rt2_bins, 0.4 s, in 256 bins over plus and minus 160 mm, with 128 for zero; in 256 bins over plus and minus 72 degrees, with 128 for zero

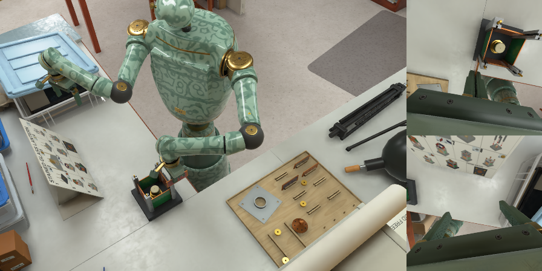R 408 -398 1122, 0 0 -100, 0 -100 0, 110. L 473 177 1000, -1 0 -100, -44 -90 1, 2. Base. Camera 1028 661 2142, -54 -33 -77, -50 87 -2

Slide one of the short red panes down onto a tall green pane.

0 128 128 128 128 128 128 0 167 88 132 128 128 128 255 128 128 128
